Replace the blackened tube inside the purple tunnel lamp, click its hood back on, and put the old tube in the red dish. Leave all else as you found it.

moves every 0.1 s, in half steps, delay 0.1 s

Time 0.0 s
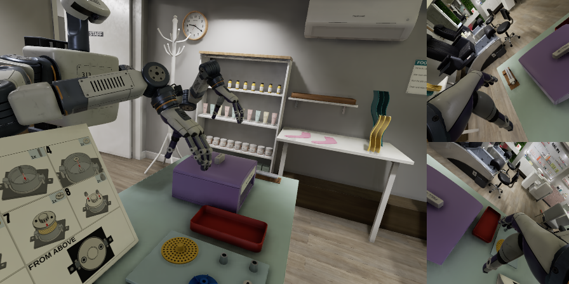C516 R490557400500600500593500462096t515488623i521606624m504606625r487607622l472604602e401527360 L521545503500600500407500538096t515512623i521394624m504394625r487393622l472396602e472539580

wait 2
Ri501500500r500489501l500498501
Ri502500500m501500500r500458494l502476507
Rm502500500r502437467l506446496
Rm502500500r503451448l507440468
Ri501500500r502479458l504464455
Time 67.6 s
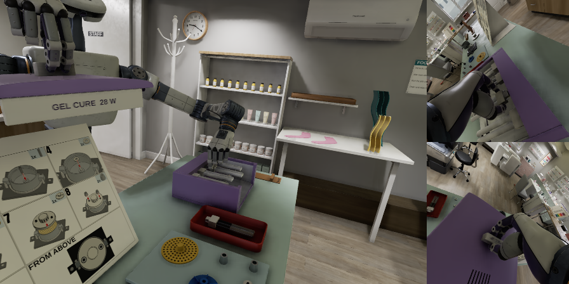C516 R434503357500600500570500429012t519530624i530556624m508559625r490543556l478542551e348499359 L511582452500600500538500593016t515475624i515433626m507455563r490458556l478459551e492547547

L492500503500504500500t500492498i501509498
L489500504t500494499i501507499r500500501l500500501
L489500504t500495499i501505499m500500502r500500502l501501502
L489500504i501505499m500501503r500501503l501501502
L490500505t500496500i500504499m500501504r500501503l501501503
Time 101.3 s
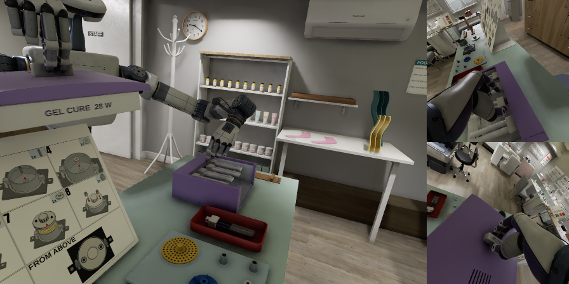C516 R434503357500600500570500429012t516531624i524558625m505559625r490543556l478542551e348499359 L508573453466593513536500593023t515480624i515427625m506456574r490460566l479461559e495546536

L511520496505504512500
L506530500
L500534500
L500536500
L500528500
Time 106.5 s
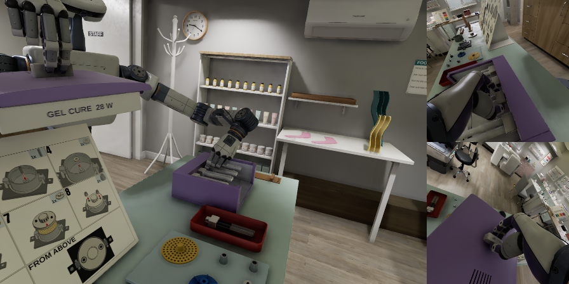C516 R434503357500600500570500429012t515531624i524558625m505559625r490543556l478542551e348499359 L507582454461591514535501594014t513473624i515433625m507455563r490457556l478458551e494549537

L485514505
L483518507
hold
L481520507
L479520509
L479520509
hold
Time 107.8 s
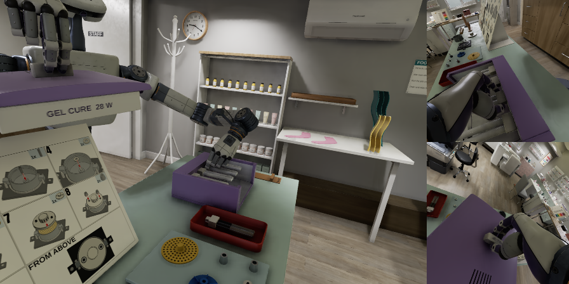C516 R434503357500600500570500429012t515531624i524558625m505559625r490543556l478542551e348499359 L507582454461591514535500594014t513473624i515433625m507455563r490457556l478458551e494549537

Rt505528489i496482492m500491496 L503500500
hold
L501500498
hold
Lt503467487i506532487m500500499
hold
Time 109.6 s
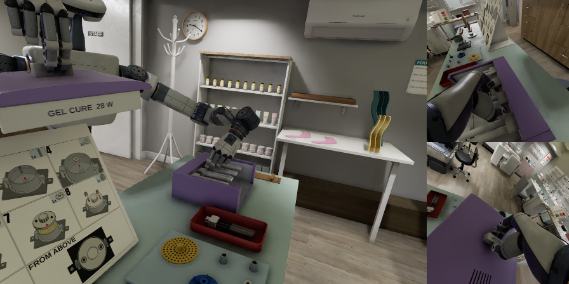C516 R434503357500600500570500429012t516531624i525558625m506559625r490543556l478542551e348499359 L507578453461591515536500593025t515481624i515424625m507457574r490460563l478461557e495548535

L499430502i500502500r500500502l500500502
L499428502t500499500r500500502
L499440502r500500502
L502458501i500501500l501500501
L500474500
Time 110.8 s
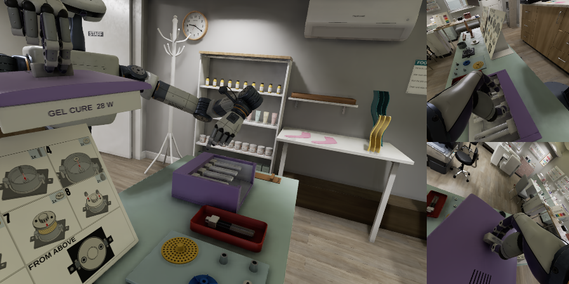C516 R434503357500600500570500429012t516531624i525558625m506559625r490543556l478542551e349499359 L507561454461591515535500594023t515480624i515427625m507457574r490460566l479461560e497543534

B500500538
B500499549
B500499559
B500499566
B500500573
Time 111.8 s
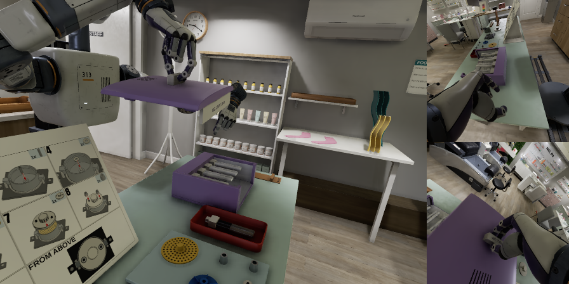C516 R487503402500600500595500468012t516531624i525558625m506559625r490543556l478542551e414499366 L510561521458591495490500599023t515480624i515427625m507457574r490460566l479461560e462543591

B500499577
B500499573
B500500565
B500500558
B500500548
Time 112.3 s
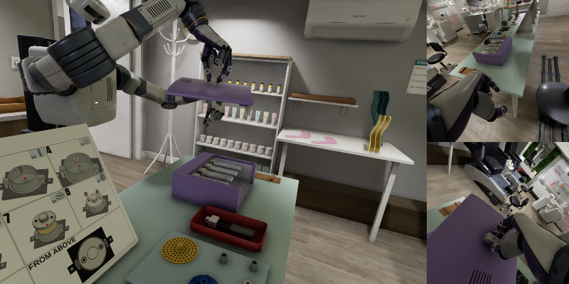C516 R507503436500600500600500493012t516531624i525558625m506559625r490543556l478542551e444499382 L497561557461591485464500593023t515480624i515427625m507457574r490460566l479461560e434543612

B500499537
Rt505528488i495481491m500491496 B500499526
B500500516
hold
hold
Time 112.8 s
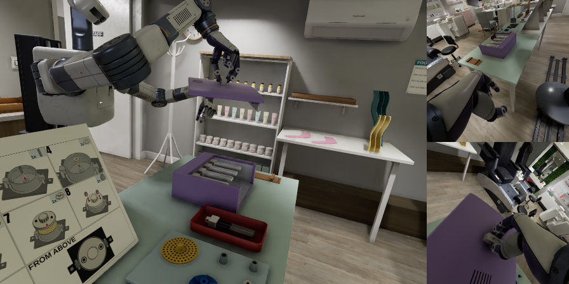C516 R512503451500600500600500504012t516531624i527557625m507559625r490543556l478542551e453499389 L490561571463591481455500589023t515480624i515427625m507457574r490460566l479461560e423543617

hold
hold
hold
hold
R501512498497506500500
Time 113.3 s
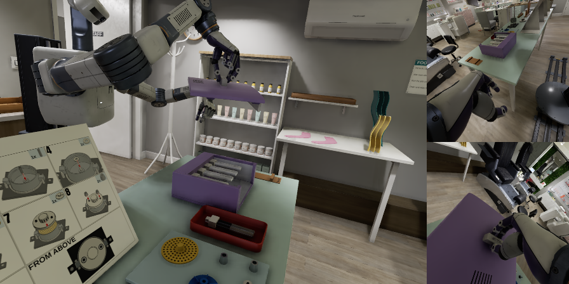C516 R512503451500600500600500504012t516531624i527557625m507559625r490543556l478542551e452499389 L490561570463591481455500589023t515480624i515427625m507457574r490460566l479461560e424543617

R504528495494512500500
R505550491490522499500
R508566488487528499500e497502495
R509580487484534500500t506529488i493481491e500500500
R510582485484534500500e503498505
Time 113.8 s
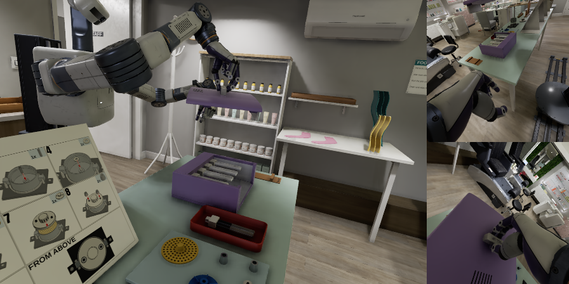C516 R513515449499600492599500487012t516531624i527557625m507559625r490543556l478542551e453501389 L490561570463591481455500589023t515480624i515427625m507457574r490460566l479461560e424543617

R509584487484536500500e506494511
R510584485484536500500e508490515
R509588487486532501500e510488519
R506592490489528501500e513498522
R505592494493516499500e511516512
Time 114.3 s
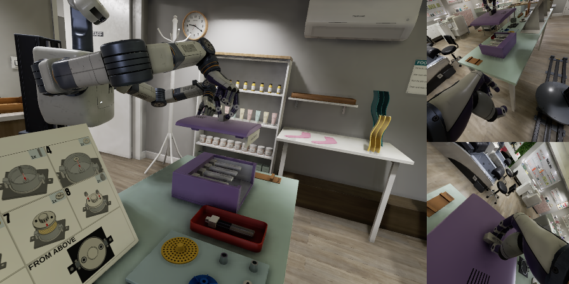C516 R515537445495598480591496459012t517531624i524558625m506559625r490543556l478542551e455499392 L490561570463591481455500589023t515480624i515427625m507457574r490460566l479461560e424543617

R503594497
R500576500
R498552499500500500500
R499524502
R499506502
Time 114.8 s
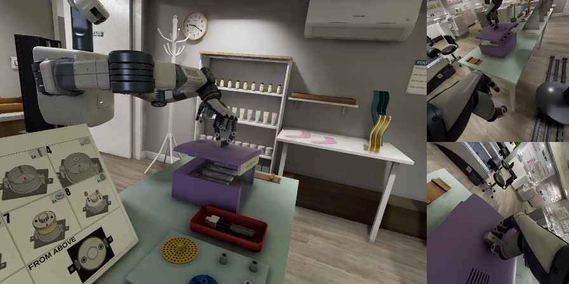C516 R516555444494597478589495454012t517531624i524558625m506559625r490543556l478542551e456505393 L490561570463591481455500589023t515480624i515427625m507457574r490460566l479461560e424543617

hold
hold
R501498498502496501500
R501500498502494501500t504529488i496481491m500492497
R500500497502492501500
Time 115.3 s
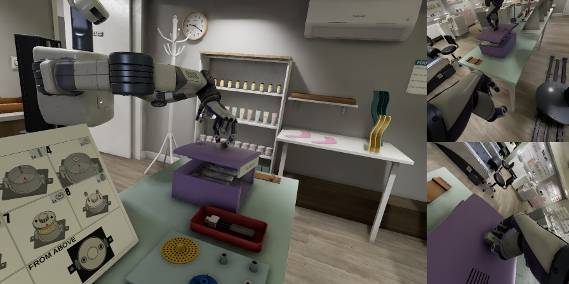C516 R516556444494598479590496456012t517531624i524558625m506559625r490543556l478542551e456506392 L490561570463591481455500589023t515480624i515427625m507457574r490460566l479461560e424543617

R500500497502492501500
R500500497503490503500
R501502498503492503500
R500506500502494501500
R502508501
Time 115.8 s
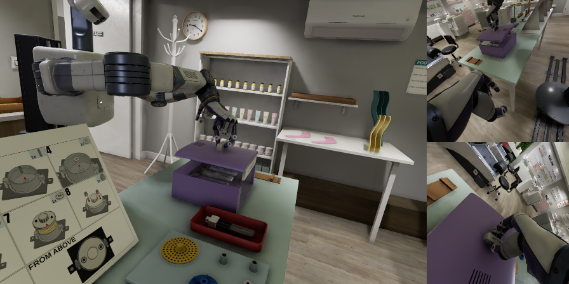C516 R516557444494598480592498462012t516531624i525558625m507559625r490543556l478542551e454507390 L490561570463591481455500589023t515480624i515427625m507457574r490460566l479461560e424543617

R502510504
R502510507
R502508510
R503508508
R502508504
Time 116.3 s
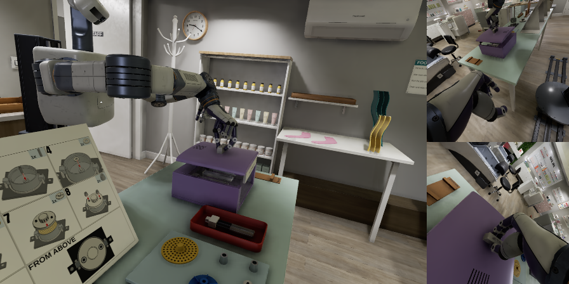C516 R517559445494598480593498463012t517531624i525557625m507559625r490543556l478542551e455508391 L490561570463591481455500589023t515480624i515427625m507457574r490460566l479461560e424543617

R500512500
R498512499
R497514497501500498500
R495516493505500494500
R492518491506500490500
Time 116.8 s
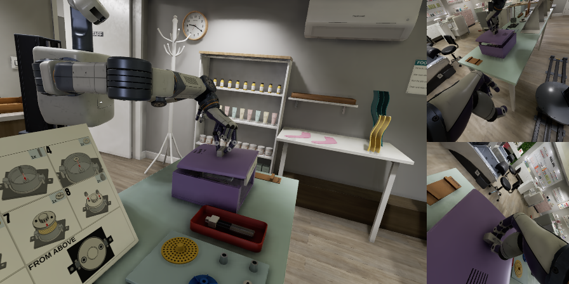C516 R517562445496598481593497463012t517531624i525557625m507559625r490543556l478542551e454510390 L490561570463591481455500589023t515480624i515427625m507457574r490460566l479461560e424543617

R492514488506500490500
R491516489507500492500
R490516494
R490518496
R494520498500500506500
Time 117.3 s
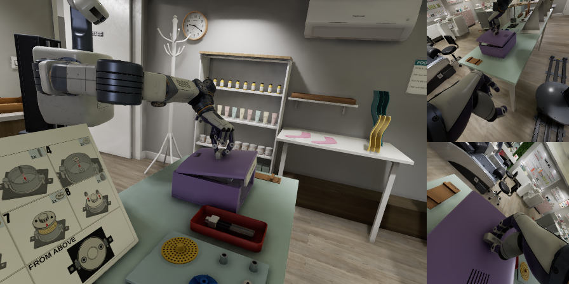C516 R515564444504599486592491463012t517531624i525557624m507558625r490543556l478542551e452511386 L489561571463591481455500589023t515480624i515427625m507457574r490460566l479461560e424543617

R498524496502500510500
R501526496504500511500
R501528496504500511500
R502530494t502531487i496487495m498489494
R502532494499500507500
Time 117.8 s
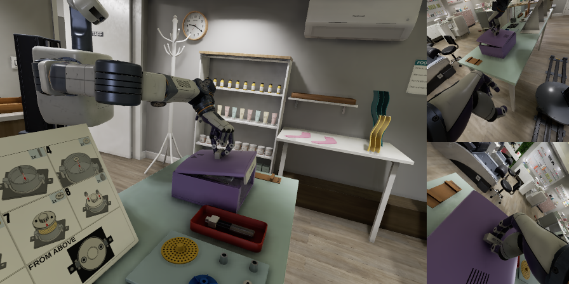C516 R515564444500599489593496463012t516530624i524556624m507557624r490543556l478542551e452511385 L489561571463591481455500589023t515480624i515427625m507457574r490460566l479461560e424543617

hold
hold
hold
R501516493
R501500493
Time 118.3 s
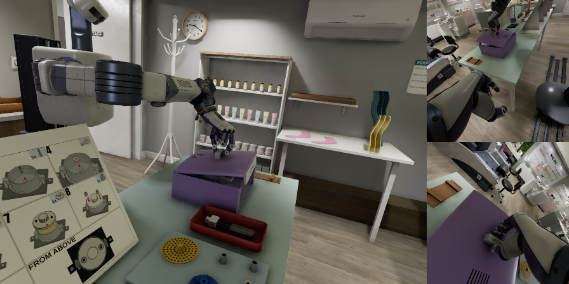C516 R515564444499599489593497463012t515529624i523556624m506557623r490543556l478542551e452511386 L489561571463591481455500589023t515480624i515427625m507457574r490460566l479461560e424543617

R501482493
R500464494
R497454500
R497458503
R500476503t503530488i498485494m500488494
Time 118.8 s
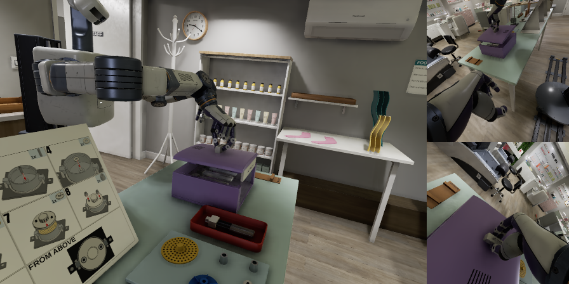C516 R515558443497599488593498463012t515531624i523558625m506558624r490543556l478542551e451508385 L490561570463591481455500589023t515480624i515427625m507457574r490460566l479461560e424543617

R503492500
hold
hold
hold
R500500503499504502500
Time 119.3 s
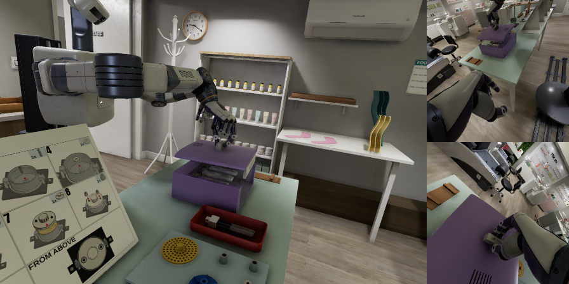C516 R515556443497599488593498463012t515531624i524557625m507559624r490543556l478542551e451507386 L490561570463591481455500589023t515480624i515427625m507457574r490460566l479461560e424543617

R503502503497508503500
R505504504497508503500
R505506504496508502500
R503508503
R502510501499502502500
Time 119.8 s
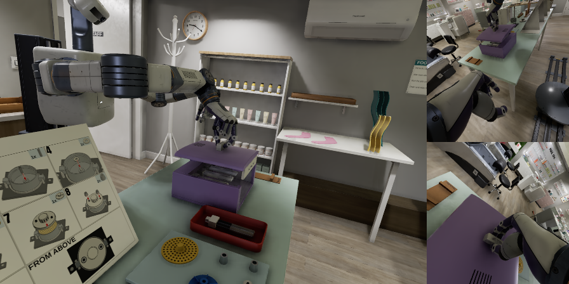C516 R516557444494599486590499457012t515531624i524557625m507559624r490543556l478542551e454507389 L490561571463591481455500589023t515480624i515427625m507457574r490460566l479461560e424543617

R502510504t504529488m499487493
R502510507
R503508508
R502508507
R500508506
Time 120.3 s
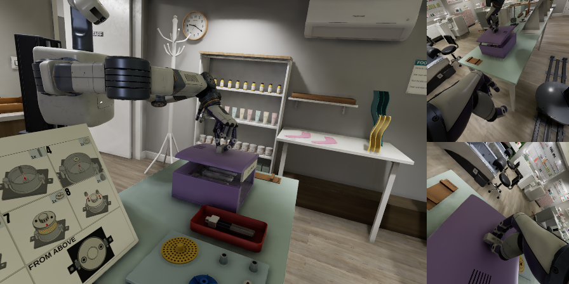C516 R517560445494599486590500457012t516531624i524557625m507558624r490543556l478542551e455508390 L490561570463591481455500589023t515480624i515427625m507457574r490460566l479461560e424543617

R500510503
R500512500501500498500
R498514499503500497500
R495516493504500493500
R491516489506500490500
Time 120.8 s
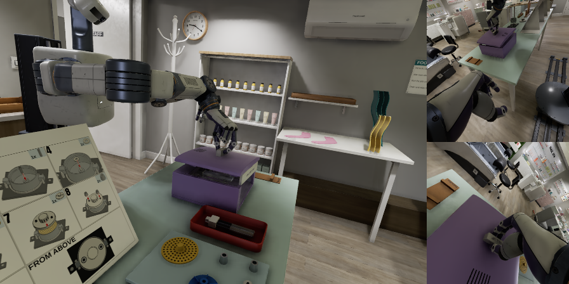C516 R517563445495599487590499457012t516531624i524557625m507558624r490543556l478542551e455510390 L490561570463591481455500589023t515480624i515427625m507457574r490460566l479461560e424543617

R489514488508500488500i497484493m498487493
R491510492506498490500
R491506498
R490504502501500498500
R493506502502500504500
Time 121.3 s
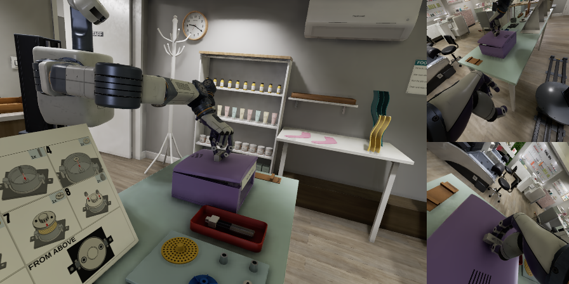C516 R514566444503600492590494457012t516531624i525557625m506558624r490543556l478542551e451512385 L490561570463591481455500589023t515480624i515427625m507457574r490460566l479461560e424543617

R500508500503500508500
R501512498503500508500
R501510498503500508500
R500508500t504528489i495484493m499486492
R500508500
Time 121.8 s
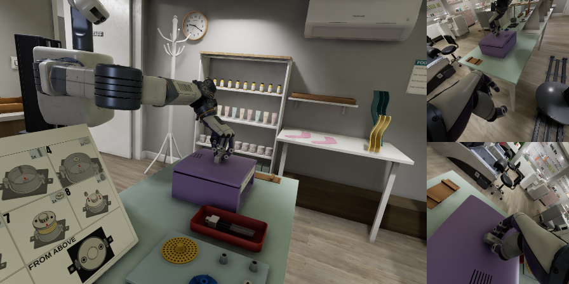C516 R515568443497600494590500457012t516531624i525557625m506559624r490543556l478542551e451513385 L490561570463591481455500589023t515480624i515427625m507457574r490460566l479461560e424543617

hold
hold
R500510500
R500518500
R500526500
R498532499
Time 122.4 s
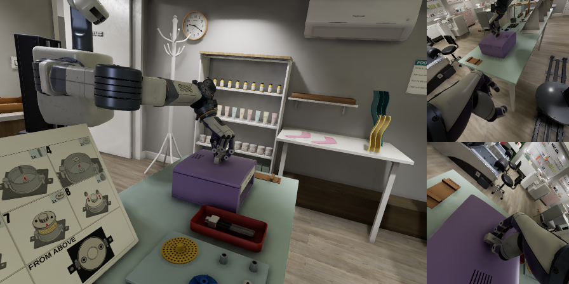C516 R515568444498600494590499457012t515531624i523557625m507558623r490543556l478542551e451514385 L489561571463591481455500589023t515480624i515427625m507457574r490460566l479461560e424543617

R498538499t504530488i498486495m499489496
R498540499
R498540499
hold
R500532500
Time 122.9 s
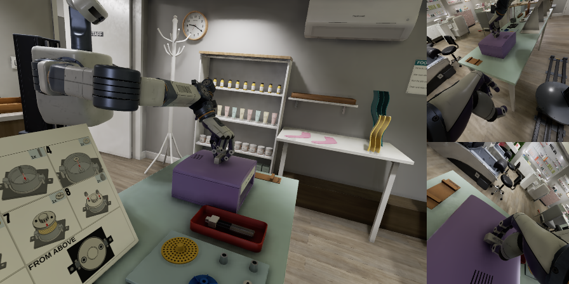C516 R515569444499600495590498457012t515531624i524557625m507559623r490543556l478542551e451514385 L489561571463591481455500589023t515480624i515427625m507457574r490460566l479461560e424543617

R500522500
R500510500
R500498500
R500492500
R500488500
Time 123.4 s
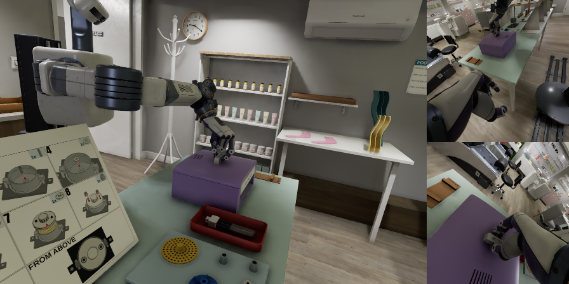C516 R515568443497600494590500457012t515531624i525558625m507559624r490543556l478542551e451513385 L490561570463591481455500589023t515480624i515427625m507457574r490460566l479461560e424543617

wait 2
Rt502523492i497489496m499490496
Rt500508498i499496499m500497499
Rt500499500i500501500m500501500
Rt500497500i500503500m500503500
Rt500496499i500505499m500505499
